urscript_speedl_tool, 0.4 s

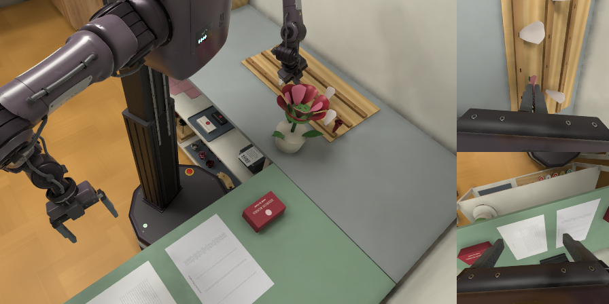R -292 863 367, 36 91 -22, 82 -19 54, 110. L 358 934 1060, 41 86 29, 73 -50 46, 2. Base. Camera 1822, 6 81 59, 100 -8 0

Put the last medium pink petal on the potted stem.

speedl(in_tool([0.000, -0.001, 0.000, 0.00, 0.00, 0.00]), a=5) # right
rq_move(0) # right
speedl(in_tool([-0.060, 0.078, -0.205, 0.31, -0.28, 1.14]), a=5) # left
rq_move(254) # left
set_base([0.000, 0.000, 0.000])
